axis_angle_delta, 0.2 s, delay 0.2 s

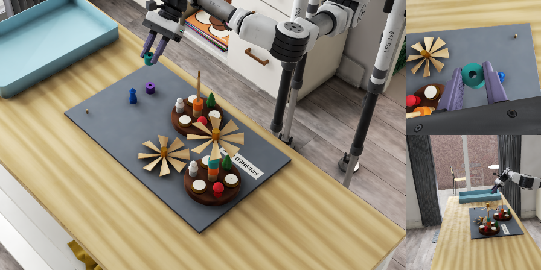R 617 -477 201, 69 -18 -70, -25 -97 0, 27. Base. Camera 1879 129 1400, -64 -22 -74, -36 93 3

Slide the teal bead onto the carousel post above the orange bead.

position: 0.4 9.9 2.9; rotation: 0.02 0.08 -1.00 3.9; gripper: 2.3
base: 0.0 0.0 0.0
